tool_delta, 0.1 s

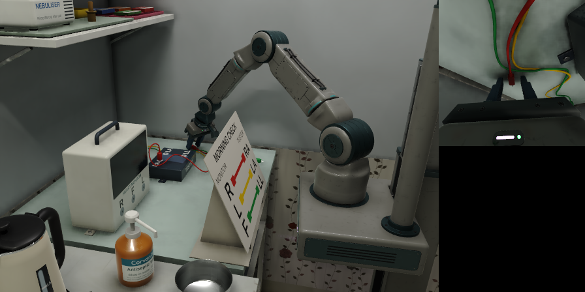R -95 626 1542, -30 89 35, -75 1 -66, 38. Base. Camera 645, 1 38 93, 100 -2 0

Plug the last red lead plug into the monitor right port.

R500500501500500500500 B500500500
